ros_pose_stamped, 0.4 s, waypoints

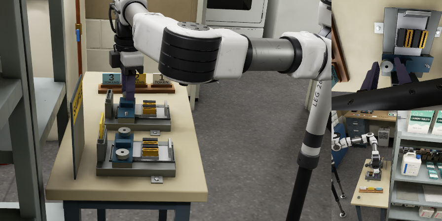R 588 -334 54, 0 0 -100, 5 100 0, 33. Base. Camera 892 637 511, -35 -83 -44, -93 37 5
pose: {position: {x: 0.5881, y: -0.3344, z: 0.0542}, orientation: {x: 0.023, y: 1.000, z: -0.001, w: 0.001}}
gripper: {position: 0.0333}
base: {forward: 0.0000, left: 0.0000, turn_left: 0.000}

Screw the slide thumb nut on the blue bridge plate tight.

pose: {position: {x: 0.5882, y: -0.3348, z: 0.0553}, orientation: {x: -0.433, y: 0.901, z: -0.002, w: -0.003}}
base: {forward: 0.0000, left: 0.0004, turn_left: 0.000}
